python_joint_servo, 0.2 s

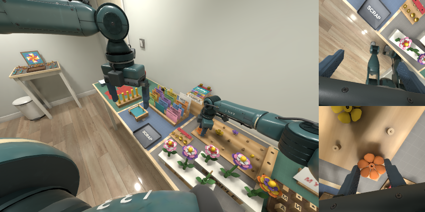R joints 81 7 -103 48 -87 74 -59, 582 -71 40, -1 0 -100, -98 -18 1, 50. L joints -29 130 51 119 127 -85 54, 353 222 341, 0 0 -100, 0 -100 0, 110. Torso joints 430. Base. Camera 110 29 551, 74 27 -62, 34 -94 0
right.servo_j([1.414, 0.121, -1.802, 0.839, -1.520, 1.289, -1.021])
right.gripper.move(0.050)
left.servo_j([-0.511, 2.271, 0.888, 2.077, 2.208, -1.480, 0.949])
left.gripper.move(0.110)
torso.move(0.430)
base.move(0.000, 0.000, 0.000)

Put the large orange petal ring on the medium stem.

right.servo_j([1.426, 0.131, -1.800, 0.862, -1.518, 1.297, -1.011])
right.gripper.move(0.049)
